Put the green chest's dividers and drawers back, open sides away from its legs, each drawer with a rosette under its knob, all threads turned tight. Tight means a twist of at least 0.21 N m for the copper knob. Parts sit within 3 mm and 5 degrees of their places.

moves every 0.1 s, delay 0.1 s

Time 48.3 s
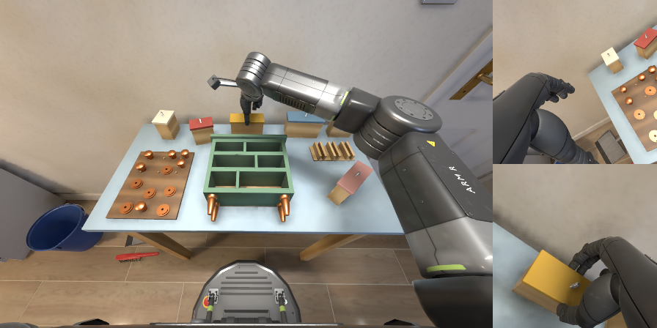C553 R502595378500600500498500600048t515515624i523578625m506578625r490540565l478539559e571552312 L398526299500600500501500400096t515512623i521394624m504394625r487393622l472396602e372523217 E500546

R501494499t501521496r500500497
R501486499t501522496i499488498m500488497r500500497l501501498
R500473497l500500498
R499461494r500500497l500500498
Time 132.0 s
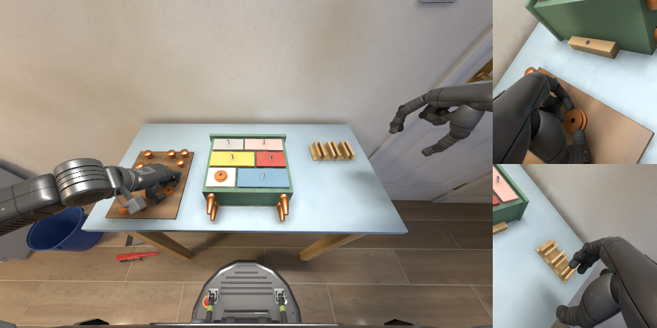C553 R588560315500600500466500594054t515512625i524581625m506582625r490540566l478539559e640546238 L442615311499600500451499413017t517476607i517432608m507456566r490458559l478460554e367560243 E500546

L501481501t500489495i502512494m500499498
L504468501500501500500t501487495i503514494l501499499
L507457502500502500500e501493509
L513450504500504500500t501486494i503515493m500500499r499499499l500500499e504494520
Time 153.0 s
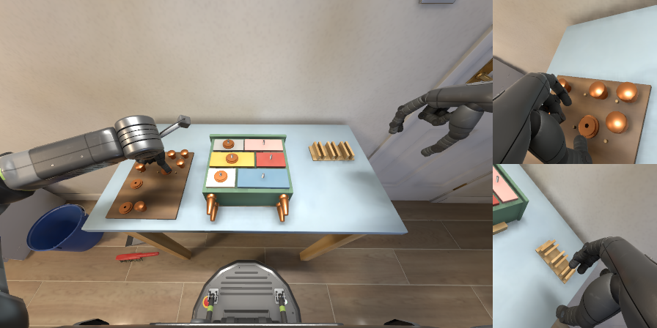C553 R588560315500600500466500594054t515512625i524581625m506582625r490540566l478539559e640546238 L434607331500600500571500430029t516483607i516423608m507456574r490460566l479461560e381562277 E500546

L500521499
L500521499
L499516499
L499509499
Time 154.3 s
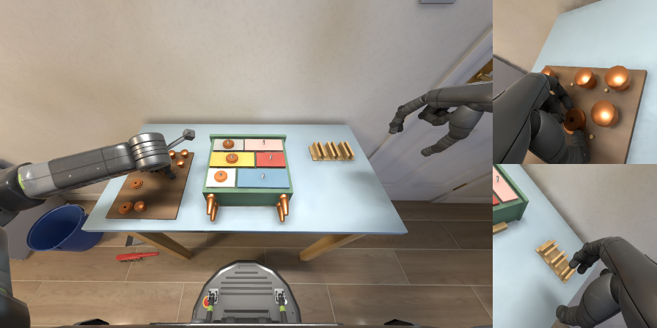C553 R588560315500600500466500594054t515512625i524581625m506582625r490540566l478539559e640546237 L434617331500600500571500430019t516477606i517430607m507456574r490460566l479461560e382567276 E500546

Li500502500
Lt500496499i500503499m500500499r500500499l500500499
Lt501493499i501503499m500500498r500500498l500500498
Lt501493499i501503499m500500497r500500497l500500497
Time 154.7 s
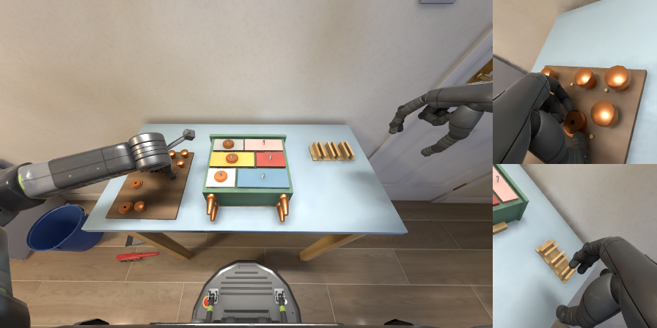C553 R588560315500600500466500594054t515512625i524581625m506582625r490540566l478539559e640546237 L434617331500600499571500430018t516478606i517434607m507456573r490460566l479461559e382567276 E500546

Lt501494498i501506498m500500497r500500497
Lt501493498i501507498m500500497r500500497l500500498
Li501508497m500500497l500499498
Lt500492497m500500497r500499498
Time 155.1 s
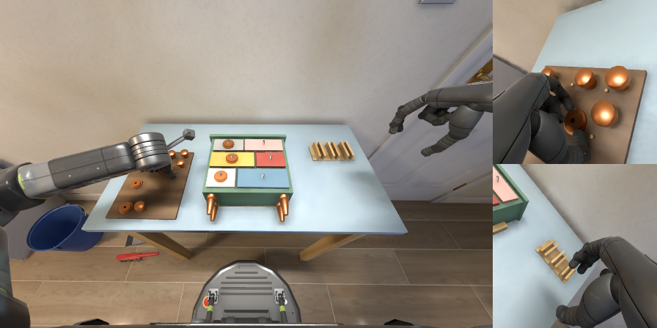C553 R588560315500600500466500594054t515512625i524581625m506582625r490540566l478539559e640546238 L434616331500600500571500430017t517476607i518433608m507456570r491460562l478460556e382567276 E500546

hold
Lt500491496i501510496m500500498r499499498l500500498
hold
Lt501490496i502511495m500499498r500499498
hold
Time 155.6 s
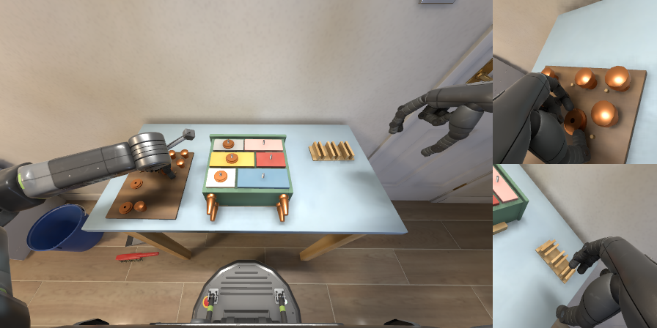C553 R588560315500600500466500594054t515512625i524581625m506582625r490540566l478539559e640546238 L434616331500600500571500430017t517476607i517432608m507456566r490459559l478460553e382567276 E500546

L499498500t500489496i502512495r500499498l501499499
L500494500t500488495i502513494m500500499
L500488500
L500482500t501486494i503514494m500500498r500499499l500500499
L502473499500501500500e500487504
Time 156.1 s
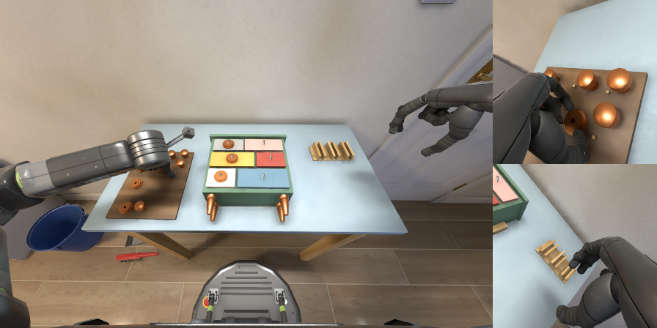C553 R588560315500600500466500594054t515512625i524581625m506582625r490540566l478539559e640546237 L434614331500600499571500430017t517476607i517433608m507455565r490458557l479459552e382566276 E500546

L505462498e501481507
L511455497500503500500e503471510
L518455495500506500500e507462512
L527458493500508500500e511457515
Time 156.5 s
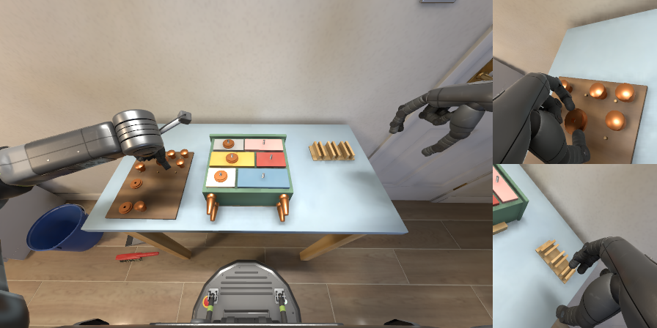C553 R588560315500600500466500594054t515512625i524581625m506582625r490540566l478539559e640546237 L436600330500600500570500429017t516476607i519433608m507455563r490457557l478459552e383558279 E500546

L535462491500510500500e516455517
L541468489500512500500e521454517
L547471487500514500500e527452517
Re500500499 L551476485499514500500e532452516
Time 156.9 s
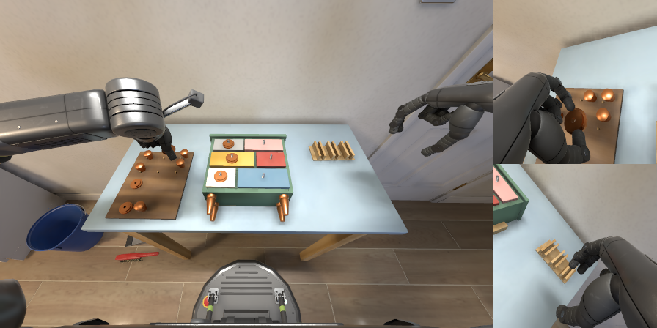C553 R588560315500600500466500594054t515512625i524581625m506582625r490540566l478539559e640546237 L450585327500600500559500420017t516476607i519433608m507455563r490457557l478459552e389540286 E500546

L552480485499515499500e536457514
L553485485500516499500e538464513
L554488485500516499500e540475515
L554491484500516500500e542484517
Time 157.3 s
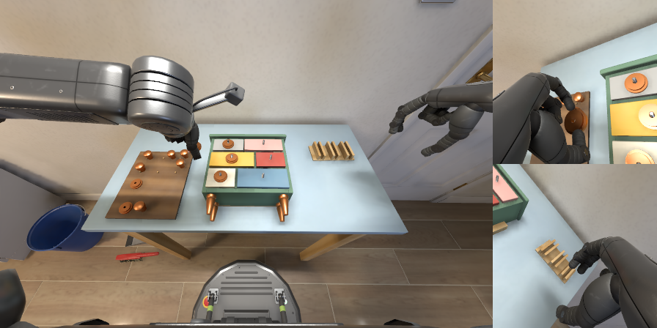C553 R588560315500600500466500594054t515512625i524581625m506582625r490540566l478539559e640546237 L471577321500600500541500409017t516476607i519433608m507455563r490457557l478459552e403523292 E500546

L556492484500516499500e544490517
L555494485500516499500e545492514
L554496485500516499500
L549498486500515499500
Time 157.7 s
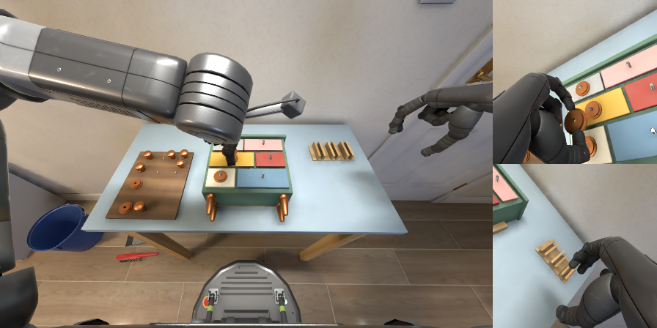C553 R588560315500600500466500594054t515512625i524581625m506582625r490540566l478539559e640546237 L495574315499600500519500402017t516476607i519433608m507455563r490457557l478459552e421517299 E500546

L540500488500512499500
L526504492500508499500
L512510496500504500500
L503511498
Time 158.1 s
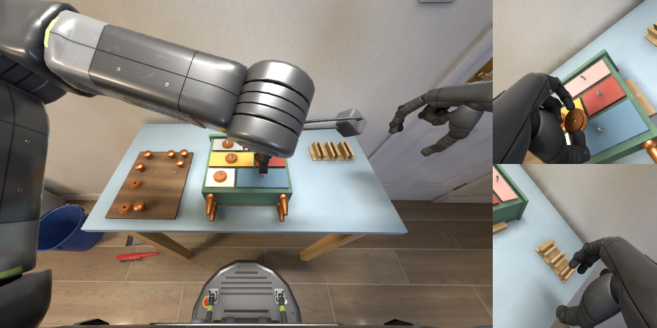C553 R588560315500600500466500594054t515512625i524581625m506582625r490540566l478539559e640546238 L511574311500600500502500400017t516476607i519433608m507455563r490457557l478459552e435517303 E500546

hold
L499501499500500499500
hold
hold
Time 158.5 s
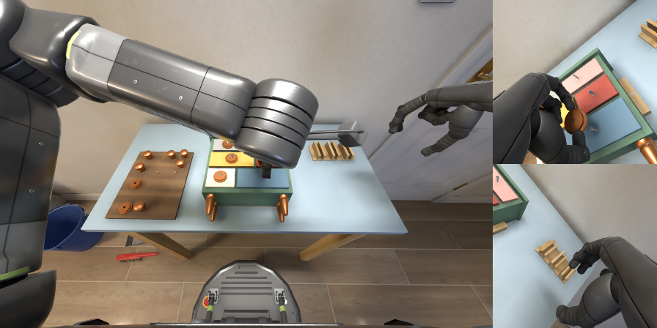C553 R588560315500600500466500594054t515512625i524581625m506582625r490540566l478539559e640546238 L513577311500600500501500400017t516476607i519433608m507455563r490457557l478459552e436518303 E500546

L498507499500500499500
L498516498501500498500
L498520498501500497500
L498519499501500497500e500508503
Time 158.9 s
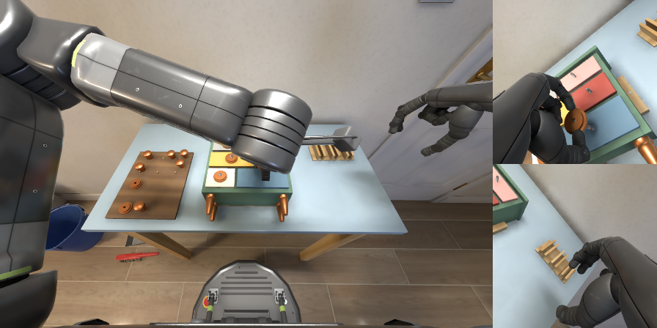C553 R588560315500600500466500594054t515512625i524581625m506582625r490540566l478539559e640546238 L513581310501600500501500400017t516476607i519433608m507455563r490457557l478459552e436520304 E500546

L498516499
L499511499
L499507499
L499506499t502486494i501514494r500500499l500499499
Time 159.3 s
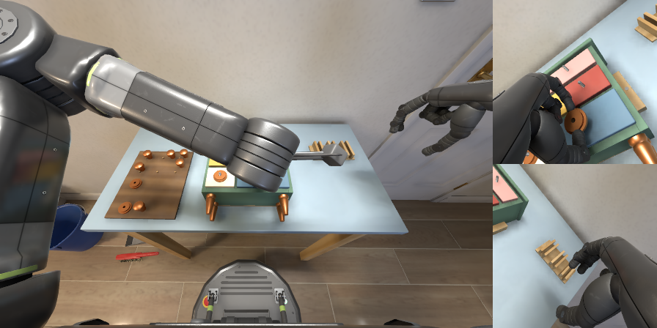C553 R588560314500600500466500594054t515512625i524581625m506582625r490540566l478539559e640546237 L513587310504600501501501400017t516476607i519433608m507455563r490457557l478459552e436523305 E500546

hold
hold
hold
L499504499
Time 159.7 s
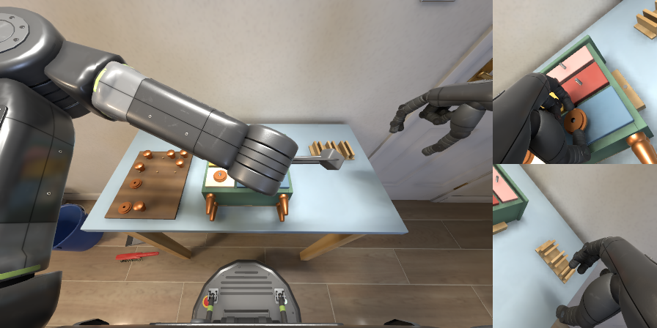C553 R588560314500600500466500594054t515512625i524581625m506582625r490540566l478539559e640546237 L512589310504600501501501400017t517476607i517432608m507455563r490457556l478458551e436524306 E500546

L499508499
L499509499
L499505500
L499502500
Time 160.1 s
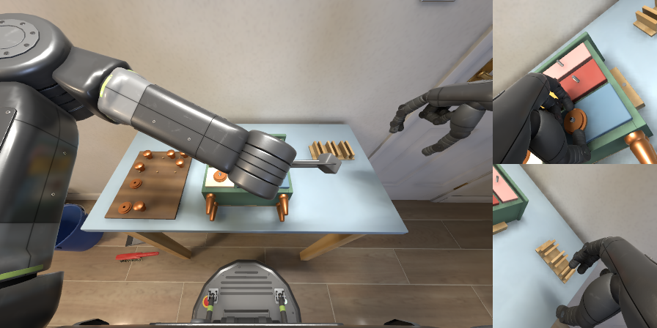C553 R588560314500600500466500594054t515512625i524581625m506582625r490540566l478539559e640546237 L512592310504600501501501400017t517476607i517432608m507455563r490457556l478458551e437526306 E500546

hold
hold
Lt500493497i501507497
Lt499500500i500501500
Lt500501500i500499500
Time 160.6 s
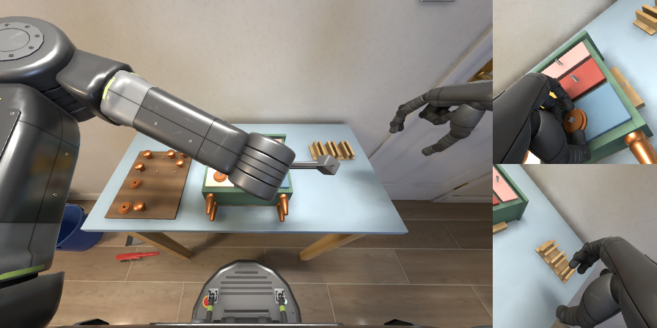C553 R588560314500600500466500594054t515512625i524581625m506582625r490540566l478539559e640546238 L512593310504600501501501400017t517476607i517432608m507455563r490457556l478458551e437526306 E500546

Lt500502500i500498500
Lt500503500i500497500
L499498499t499504500i499495500m500500502r500501501l500501501
L499491499t499507500i499492499m500501506r500503503
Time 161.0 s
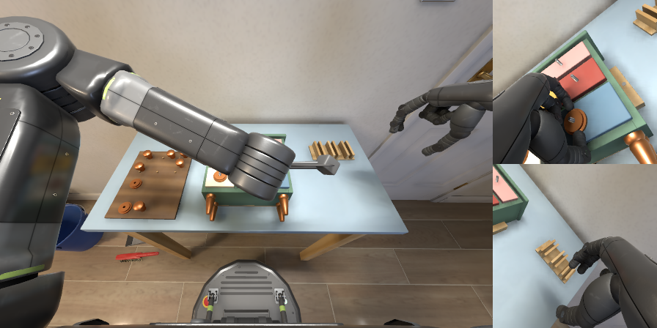C553 R588560314500600500466500594054t515512625i524581625m506582625r490540566l478539559e640546237 L512593310504600501501501400020t517478607i517431608m507455563r490457556l478458551e437526306 E500546

L499484499t499505499r500502506l501502505
L495481500500502500500m500500506r500501504l501501503
L488483501500506500500m500500505r500500503l501501506
L474490502500514500500m499500505r500500502
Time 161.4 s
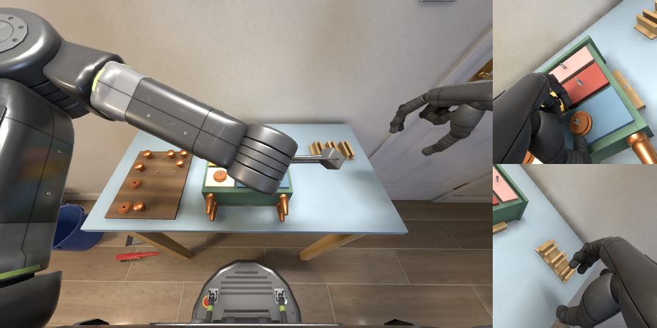C553 R588560314500600500466500594054t515512625i524581625m506582625r490540566l478539559e640546237 L512588310504600501500501400029t516484607i516423607m507456569r490460561l479460555e435524305 E500546

L461496503500522500500r500500502l500501504e435506484
L449499504500528500500r500500502e418514472
L444499504500531500500r500500502e412519459
L443500504500532501500r500500502
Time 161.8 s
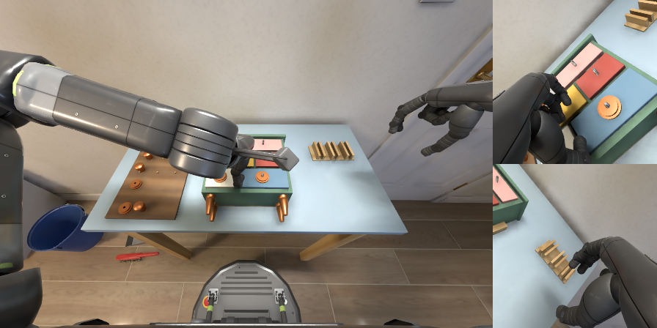C553 R587560315500600500466500594054t515512625i524581625m506582625r490540566l478539559e640546237 L498585311504600500473501404029t516484607i516423607m506456574r490460564l478461559e410526298 E500546

L444499504500532501500r500500502
L446500504500531501500
L448500505501530500500
L448500505501530500500
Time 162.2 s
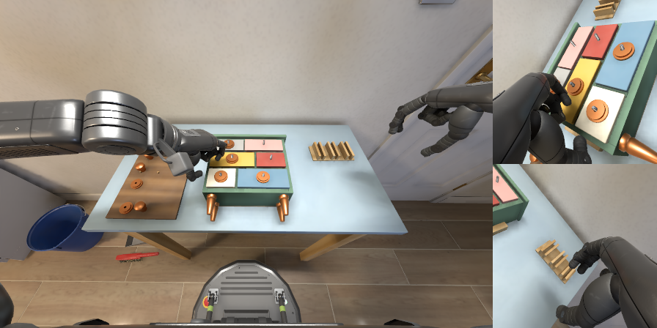C553 R588560315500600500466500594054t515512625i524581625m506582625r490540566l478539559e640546238 L476586313502600498434500425029t516484607i516423607m506456574r490460566l478461559e382537276 E500546

L449502505501530501500
L448503505501530501500
L445505505501532501500
L444506504501533500500
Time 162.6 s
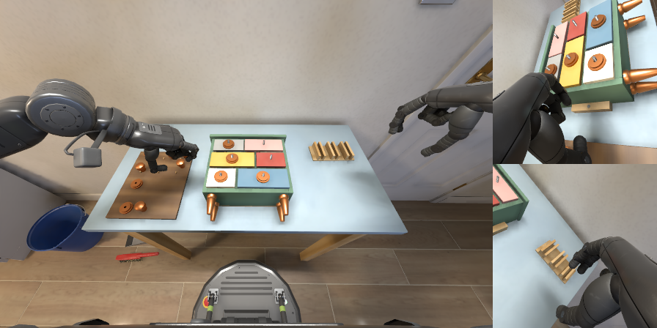C553 R588560315500600500466500594054t515512625i524581625m506582625r490540566l478539559e640546238 L454587315501600499409500458029t516484607i516423607m506456574r490460566l478461559e371545259 E500546

L443508504501534500500e497504493
L444512504501534501500e500502500
L446516505501533501500e502503506
L452521504500529501500e503504509
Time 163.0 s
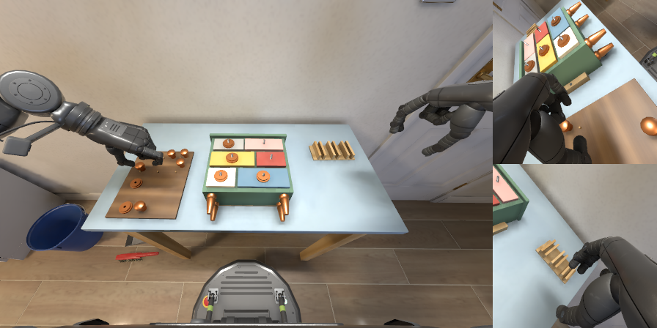C553 R588560314500600500466500594054t515512625i524581625m506582625r490540566l478539559e640546238 L431590316501600500400501502029t516484607i516423607m506456574r490460566l478461559e369547254 E500546

L462526503500523501500
L475527502500516501500
L486526501500509501500
L494520500500504502500
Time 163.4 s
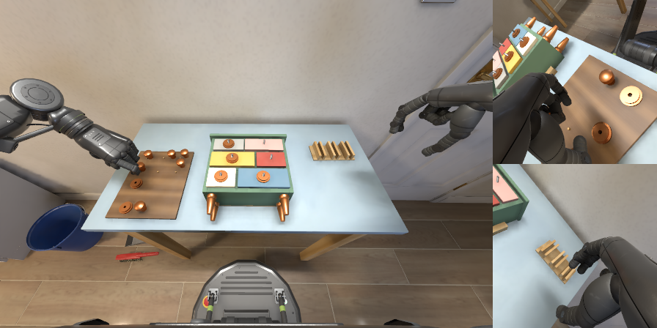C553 R588560314500600500466500594054t515512625i524581625m506582625r490540566l478539559e640546237 L415600317502600500406501534029t516484607i516423607m506456574r490460566l478461559e370549257 E500546

L499511500
hold
hold
hold
